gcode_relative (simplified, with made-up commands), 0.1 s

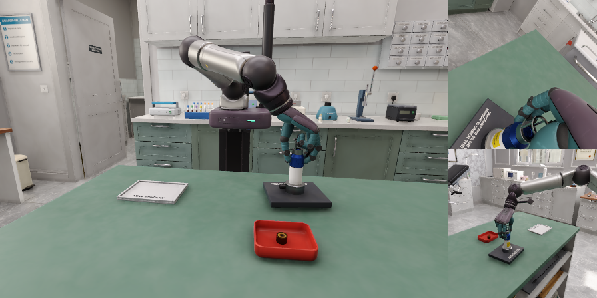R 607 210 955, 0 -1 -100, -14 99 -1, 29, tips 15 24 124, 23 68 125, 6 67 125, -10 40 59, -22 41 53. Camera 1222 89 1131, -96 -11 -25, -11 99 1

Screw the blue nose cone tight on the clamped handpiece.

G91 G1 X-0.2 Y-0.4 Z0.1 A-0.1 B0.1 C-9.3 S13.7
M100 (thumb) 0.8 1.9 -1.0
M100 (index) -0.2 -1.1 -1.0
M100 (middle) 0.1 -1.5 -0.8
M100 (little) -0.2 0.8 -1.0
